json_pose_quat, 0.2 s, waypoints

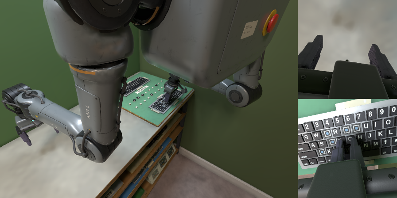R 334 -264 39, 19 4 -98, 23 -97 0, 15. L 433 408 104, 0 0 -100, 0 -100 0, 94. Base. Camera -187 342 606, 62 -53 -58, -65 -76 0
{"right": {"position": [0.334, -0.264, 0.039], "rotation": [0.011, -0.988, -0.115, -0.099], "gripper": 0.015}, "left": {"position": [0.433, 0.408, 0.104], "rotation": [0.000, 1.000, 0.000, 0.000], "gripper": 0.094}, "base": [0.000, 0.000, 0.000]}

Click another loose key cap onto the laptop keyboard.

{"right": {"position": [0.334, -0.263, 0.038], "rotation": [0.012, -0.988, -0.115, -0.098], "gripper": 0.030}, "left": {"position": [0.433, 0.409, 0.104]}}
